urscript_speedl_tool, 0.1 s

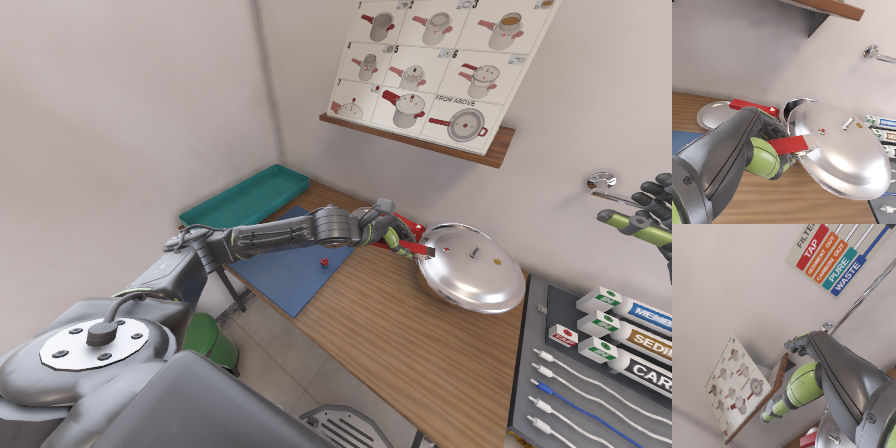R 373 170 219, -46 -16 88, 89 -10 45, 96, tips 15 -12 123, 21 106 124, 4 106 125, -13 107 122, -28 104 102. L 174 413 344, 71 66 -25, -32 -1 -95, 17, tips 15 -32 124, 21 -68 126, 3 -61 124, -13 -59 121, -26 -59 109. Base. Head 26 44. Camera 644, 0 69 72, 100 0 0

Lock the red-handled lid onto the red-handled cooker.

speedl(in_tool([0.000, 0.000, 0.000, 0.00, 0.00, 0.00]), a=5) # right
rq_move(0) # right
set_thumb([0.000, 0.000, 0.000]) # right
set_index([0.000, 0.000, 0.000]) # right
set_middle([0.000, 0.000, 0.000]) # right
set_ring([0.000, 0.000, 0.000]) # right
set_little([0.000, 0.000, 0.000]) # right
speedl(in_tool([0.023, -0.093, 0.015, 0.07, -0.08, -0.06]), a=5) # left
rq_move(249) # left
set_thumb([0.000, 0.000, 0.000]) # left
set_index([0.000, 0.000, 0.000]) # left
set_middle([-0.002, -0.009, 0.011]) # left
set_ring([0.000, 0.000, 0.000]) # left
set_little([-0.012, -0.002, 0.000]) # left
set_base([0.000, 0.000, 0.00])
set_head([0.00, 0.00])
